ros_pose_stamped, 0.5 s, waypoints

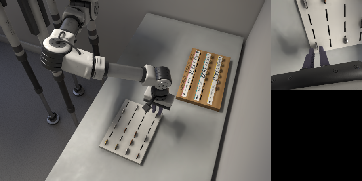R 689 -151 55, 0 0 -100, -99 -12 0, 16. Base. Camera 897 -682 978, -30 51 -81, 86 51 0
pose: {position: {x: 0.6893, y: -0.1508, z: 0.0545}, orientation: {x: 0.748, y: -0.664, z: -0.002, w: 0.000}}
gripper: {position: 0.0157}
base: {forward: 0.0000, left: 0.0000, turn_left: 0.000}

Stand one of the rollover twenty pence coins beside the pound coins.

pose: {position: {x: 0.6895, y: -0.1516, z: 0.0351}, orientation: {x: 0.748, y: -0.664, z: -0.002, w: 0.000}}
base: {forward: -0.0003, left: -0.0009, turn_left: -0.001}
